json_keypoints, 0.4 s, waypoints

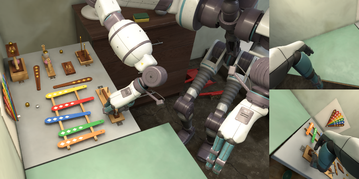R 707 -195 26, -3 -35 -94, 87 -47 15, 7, tips 24 38 133, 27 77 135, 8 54 92. L 772 273 250, 0 0 -100, -100 0 0, 119, tips 22 14 152, 30 -130 154, 6 -130 154. Base. Camera 1324 327 920, -60 -41 -68, -60 80 5
{"right": {"points": [710.3, -153.2, 138.0, 694.7, -188.8, 23.7, 718.3, -201.5, 27.6], "thumb": [23.7, 38.3, 132.6], "index": [26.5, 77.4, 135.2], "middle": [8.4, 54.4, 92.3]}, "left": {"points": [772.2, 272.9, 370.3, 702.7, 272.9, 250.3, 841.7, 273.0, 250.3], "thumb": [21.5, 13.6, 151.9], "index": [29.9, -129.6, 153.6], "middle": [5.8, -130.1, 154.5]}, "base": [0.0, 0.0, 0.000]}

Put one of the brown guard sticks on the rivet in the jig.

{"right": {"points": [711.4, -156.4, 174.2, 694.0, -191.1, 59.5, 721.1, -205.7, 64.1], "thumb": [23.7, 35.3, 133.6], "index": [25.5, 81.4, 135.2], "middle": [8.4, 54.5, 92.5]}, "base": [0.0, -0.2, 0.000]}
